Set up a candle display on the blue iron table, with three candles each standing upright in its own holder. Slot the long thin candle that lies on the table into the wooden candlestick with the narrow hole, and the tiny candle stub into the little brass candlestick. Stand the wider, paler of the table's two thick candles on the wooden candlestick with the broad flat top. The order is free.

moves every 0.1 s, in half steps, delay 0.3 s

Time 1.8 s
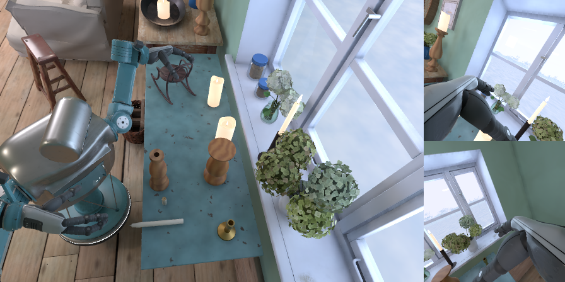C554 R439667311565542564572493431096t515488623i521606624m504606625e368713269 L492661443584537460456502410096t515512623i521394624m504394625e430691493

hold
R498494501 L498496501
R495480504e488480505 L495482504e493482504
R494464505499500498500e479462509 L494466505499500498500e488462507
R492450506e476450512 L492452506e484448508
R497444503e484446515 L495444504e484442503
R502450499e486450514 L502450499e487444503
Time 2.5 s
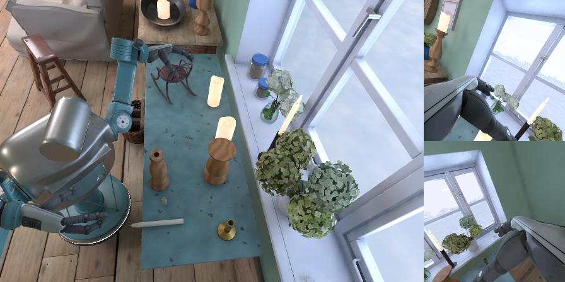C554 R438663311565542564572492432096t515488623i521606624m504606625e366709270 L491657443584536460456502410096t515512623i521394624m504394625e428688494

R502454499e486454511 L502454499e488446505
R500456500e486456511 L500456500e489448506
R502458499e486458511 L502458499e491448505
R503460497e486458511 L503460497e493448504
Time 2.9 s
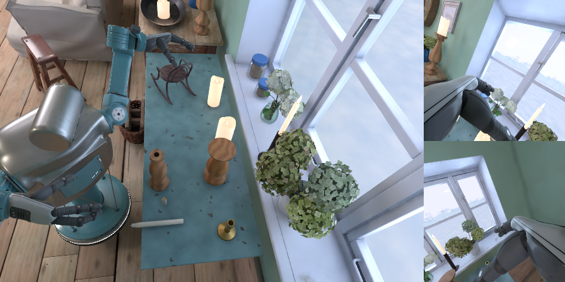C554 R438653312565542564573492432096t515488623i521606624m504606625e364701272 L490647444584536460456502410096t515512623i521394624m504394625e426679494

R505462496e488460510 L503460497e493448504
R503468495e486464509 L505466496e495450504
R505482496501500502500e488476505 L506480495501500502500e499462506
R505496496e493490501 L505494496
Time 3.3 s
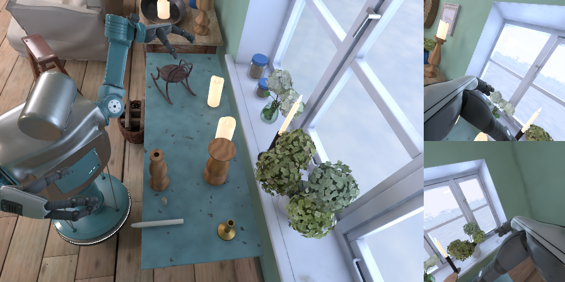C554 R438643311565542564572492432096t515488623i521606624m504606625e360689275 L491637444584536460456502410096t515512623i521394624m504394625e423665495

L503500497
hold
hold
R498498501
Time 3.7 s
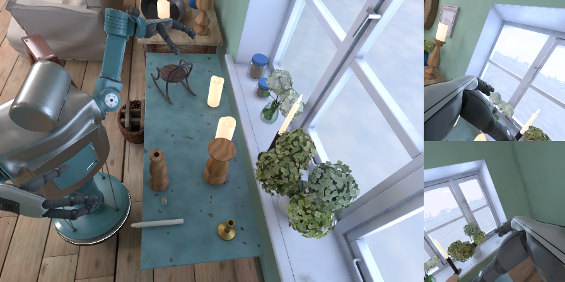C554 R439642311564542564573493432096t515488623i521606624m504606625e359686276 L492635443584537460456503410096t515512623i521394624m504394625e423660496

L501500502t500498501i500502501m500502500
L510516500503504497500t500493501i500507501m500508500
L518534500507506496500t500489501i500511501m500512500
L529550497512510495500t500488500i500513500m500512500
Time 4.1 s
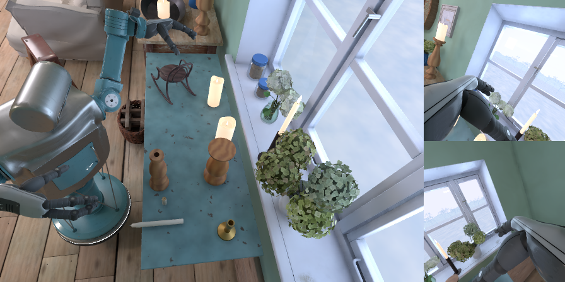C554 R439641311564542564573493432096t515488623i521606624m504606625e359686276 L492635443584537460456502410096t515512623i521394624m504394625e423660496

L536562491512514495500t500488500i500511500m500512500
L543574483513520497500t500488500i500511500m500512500
L548584476511526501500t500493500i500511500m500512500
L550586469508530504500t500489500i500506500m500502500
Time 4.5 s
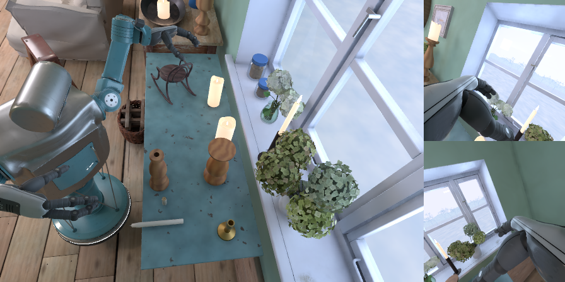C554 R439641311564542564573493432096t515488623i521606624m504606625e359686276 L496643442583537458451509413076t515499624i521409625m504407625e427665499

L549584459508532506500t500499500i500501500m500501500
L546580452506534511500t499500500i500501500m500501500e564580499
L542578447505536512500t501486499i500512499m500508499e556572490
L539574440504538515500t500499500i500502500m500502500e544556490
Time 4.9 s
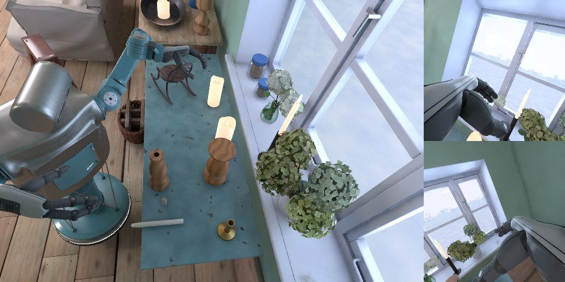C554 R439641311564542564573493432096t515488623i521606624m504606625e359686276 L506660436573541446436514425053t515487624i521419626m504417625e440680504

L534572434504540517500t500493499i500503499m500503499
L528568427505540519500t499505500i500495500m500499500
L525564423505542519500
L520560417508542522500
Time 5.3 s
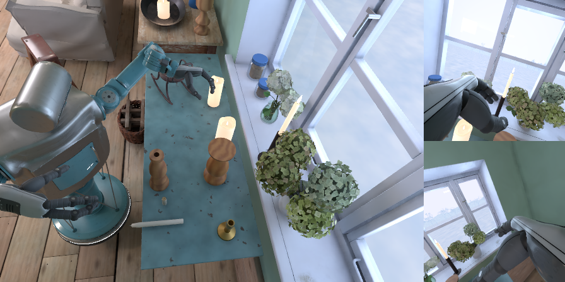C554 R439641311564542564573493432096t515488623i521606624m504606625e359686276 L514676424552550430417510445044t515482624i521425625m504421625e452695503

L513554415511542522500t500502500
L505550408514544520500e591574400
L494542404516544520500
L480532403521544516500
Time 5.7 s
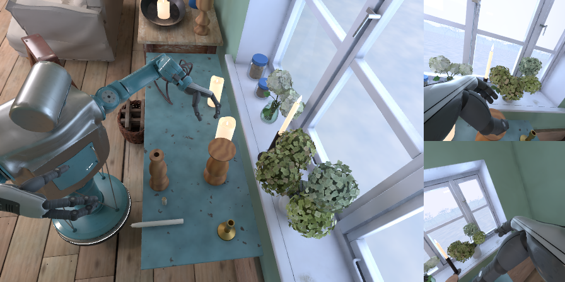C554 R439641311565542564572493431096t515488623i521606624m504606625e359686276 L517690407521559422404498473048t515485624i521421625m504421625e463704496

L471524402524542514500
L465516410526536510500
L461508421526532507500
L463502440524526504500
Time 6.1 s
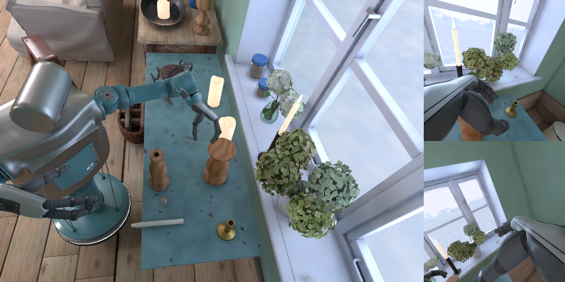C554 R439641311565542564572493431096t515488623i521606624m504606625e359686276 L513699385484571431401485507049t515486624i521421625m504421625e483716468

L470500454518518500500e511474447
L481500474510510500500e504480476
hold
hold
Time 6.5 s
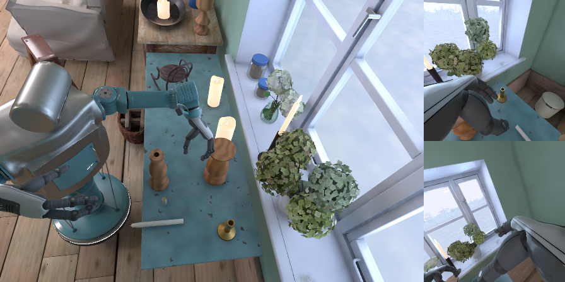C554 R439641310565542564572493431096t515488623i521606624m504606625e359686276 L506701373471580448405479522049t515486624i521421625m504421625e487713453

hold
hold
L500498500e499492508
Le496476527
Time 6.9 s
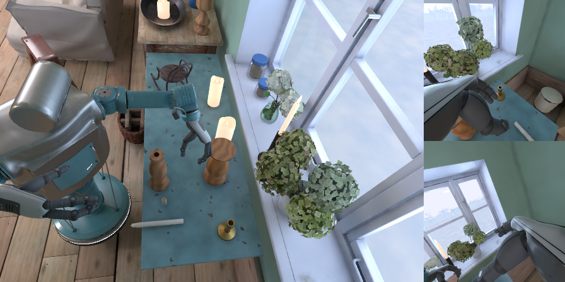C554 R439641311564542564572493432096t515488623i521606624m504606625e359686276 L504701371469581451405479524049t515486624i521421625m504421625e488710450

Le494464533
Le490462539
Le488458539
Le487458534
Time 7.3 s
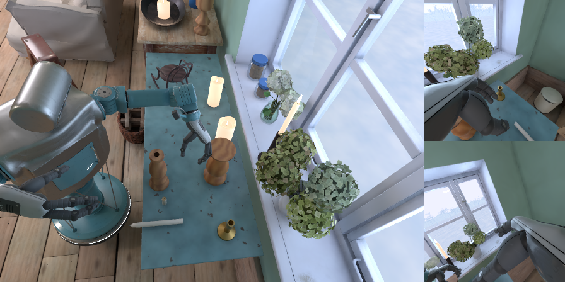C554 R439641311565542564572493432096t515488623i521606624m504606625e359686276 L504701371469581451405479524049t515486624i521421625m504421625e487706454

Le487464529
Le488464523
Re502500499 Le485462523
L500500500e484464518
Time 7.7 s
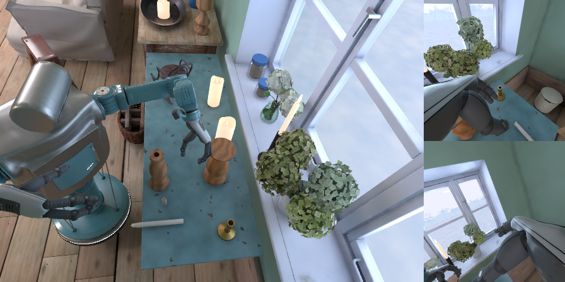C554 R439641311564542564573493432096t515488623i521606624m504606625e359686276 L504701371469581451405479524049t515486624i521421625m504421625e485699459

Le484464518
Le484466515
Le483464514
Le482462512
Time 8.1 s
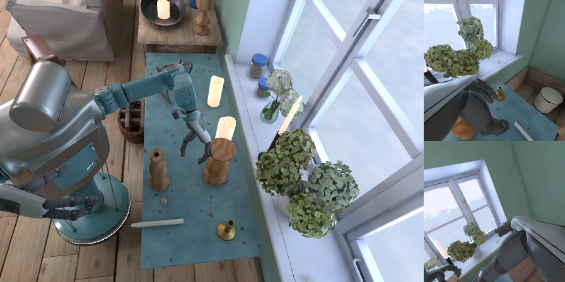C554 R439642311564542564572493432096t515488623i521606624m504606625e359687276 L504701370469581451405479524049t515486624i521421625m504421625e482690465

Le480462511
Le479462509
Le479462506
Le483468504
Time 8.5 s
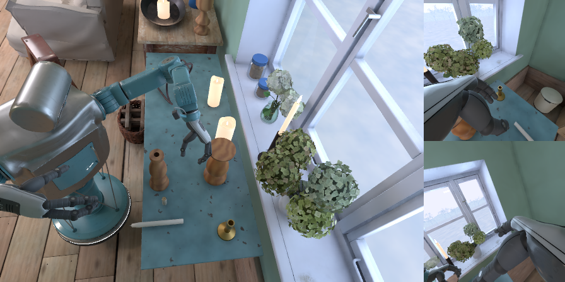C554 R439641311564542564573493432096t515488623i521606624m504606625e359687276 L504701370469581450405479524049t515486624i521421625m504421625e479684467

hold
hold
hold
hold
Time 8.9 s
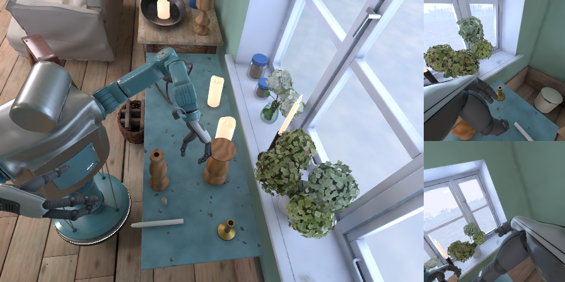C554 R439641311564542564573493432096t515488623i521606624m504606625e359687276 L504701371469581450405479524049t515486624i521421625m504421625e475677468

L491518495504500499500
L483538488509500498500e511510488
L472556479521498494500e517508470
L466566474532496489500e515490446
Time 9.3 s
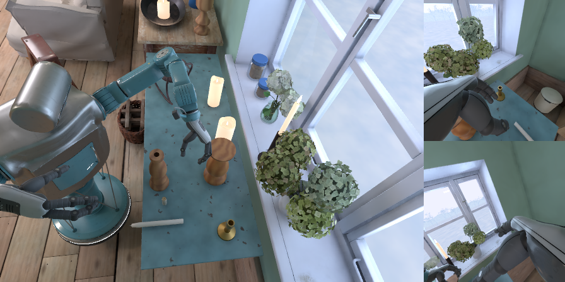C554 R439641311564542564573493432096t515488623i521606624m504606625e359687276 L504701370469581451405479524049t515486624i521421625m504421625e475676468

L458578467543496486500
L455588464547496485500
L452592464551494484500
L452594464551494484500
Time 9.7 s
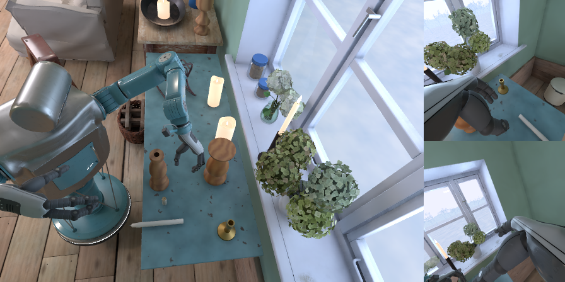C554 R439641311564542564572493432096t515488623i521606624m504606625e359687276 L497716366476592469403481517049t515486624i521421625m504421625e478675458

L454594466551494484500e483482356
L456596469551496484500e474496351
L459596472550496482500e468518350
L463596476547496485500e471548361
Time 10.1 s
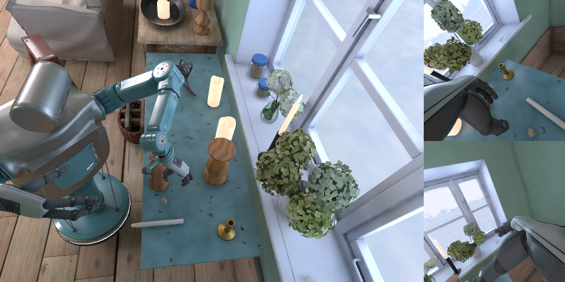C554 R439641311565542564572493431096t515488623i521606624m504606625e359687276 L488736360488599504401488507049t515486624i521421625m504421625e477669431

L469590484541496487500e482570390
L476580493532496489500e484566417
L482564500518498493500
L487548503e501536479
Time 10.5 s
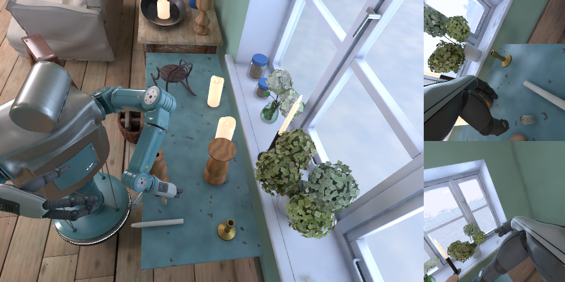C554 R439642310564542564572493431096t515488623i521606624m504606625e359687276 L480755356498593538400497501049t515486624i521421625m504421625e471678403

L494526502502500499500e506524495
L498510501
hold
hold
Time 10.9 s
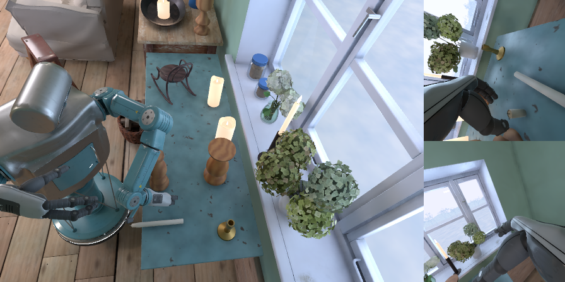C554 R439641311565542564573493432096t515488623i521606624m504606625e359686276 L478765357500589545400500500049t515486624i521421625m504421625e470686396

hold
L499516506t500495500i500505500m500504500
L502536512498500501500
L501550517t500495500m500504500e517538504
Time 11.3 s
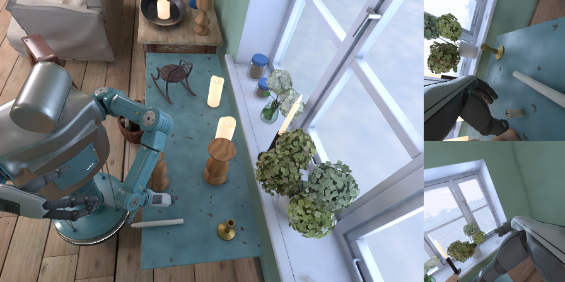C554 R439641311565542564572493432096t515488623i521606624m504606625e359687276 L478766357500589546400500500049t515486624i521421625m504421625e471687396

L501550517t500496500i500504500m500504500e519544508
L499544514t500496500i500504500m500504500e514540504
L500534510i500504500m500504500e507524502
L499518506t500496500i500504500m500504500
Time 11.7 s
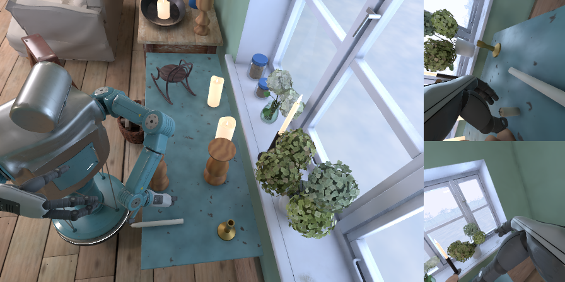C554 R439641311564542564573493432096t515488623i521606624m504606625e359687276 L478775359500589545400500500038t515480624i521427625m504426625e473693397

L500506503t500496500i500504500m500504500
Lt500496500i500504500m500504500
Lt500496500i500504500m500504500
Lt500496500i500504500m500504500
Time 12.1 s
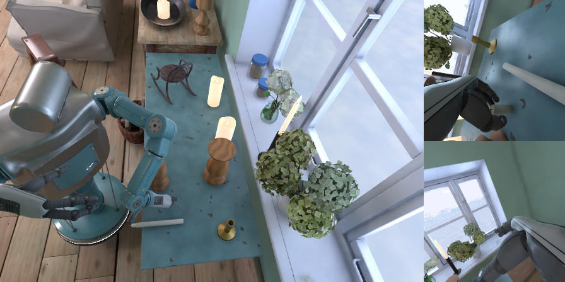C554 R439641311564542564573493432096t515488623i521606624m504606625e359687276 L478779361500589545400500500029t515476624i521432625m504431625e474696397

Lt500496500i500504500m500504500
Lt500496500i500504500m500504500
Lt500496500i500505500m500504500
Lt500496500i500505500m500504500
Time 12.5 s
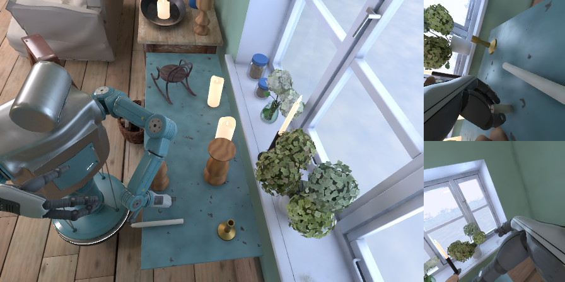C554 R439641311564542564573493432096t515488623i521606624m504606625e359687276 L478779361500589545400500500021t515472624i521436625m504436625e474696397

Lt500498499i500501499m499500500
Lt501492498i500503498m500501499
Lt501487496i500506497m500502498
Lt501487496i499507498m501504498
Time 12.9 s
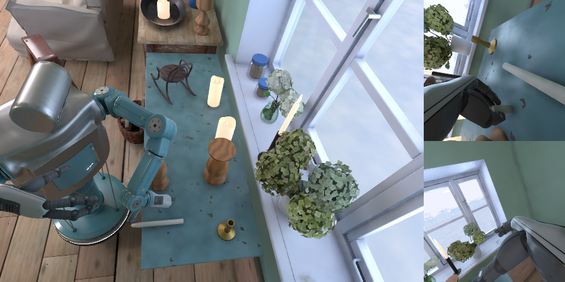C554 R439641311565542564572493432096t515488623i521606624m504606625e359687276 L478779361500589545400500500015t515470625i521440626m504439625e474696397

L500490500i499508498m500505498
L500474500
L507456496500502500500
L522442492499506498500
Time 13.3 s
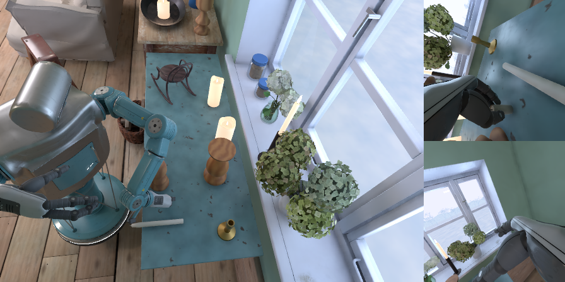C554 R439641311564542564573493432096t515488623i521606624m504606625e359687276 L478779361500589545400500500013t515467624i521440625m504438625e474696397

L539438484497514497500
L556444477495528491500
L571452473493538488500e508464535
L583456468491546486500e509466539
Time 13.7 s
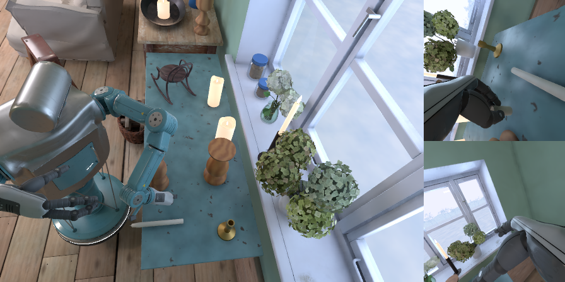C554 R439641311564542564573493432096t515488623i521606624m504606625e359687276 L481769360502590544400500503011t516467624i521442625m503438625e475691399

L590458465490550485500e514476548
L593460465490550485500e526492557
Re502502499 L594462467489550486500e530510566
Re499500498 L597462467489550486500e528510565
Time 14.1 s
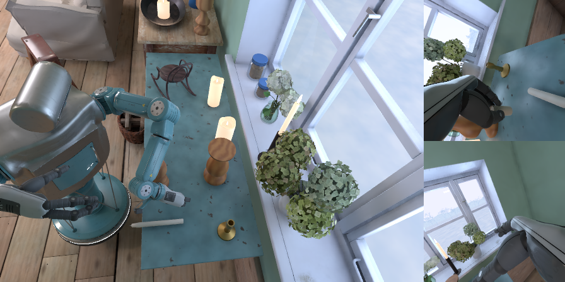C554 R439641311564542564573493432096t515488623i521606624m504606625e359687276 L497759353521591537405509531011t516467624i521442625m503438625e476684406

L597460467487552485500t499490497i500505498m501506498e525520565
L594462467489552483500e524528558
L596468468489550483500
L596474468489548486500
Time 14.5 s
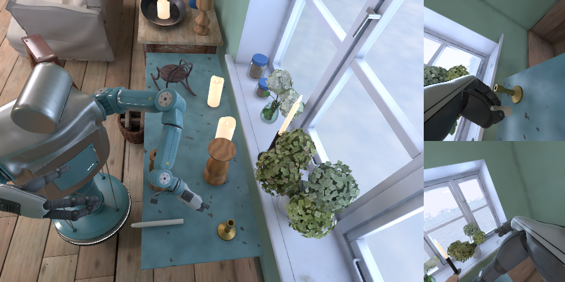C554 R439641311565542564573493432096t515488623i521606624m504606625e359686276 L520750344542589516427523565011t516467624i521442625m504438625e483685421

L587482470490542488500
R498498501 L572498477492530491500
L550516482495518494500
L525532490
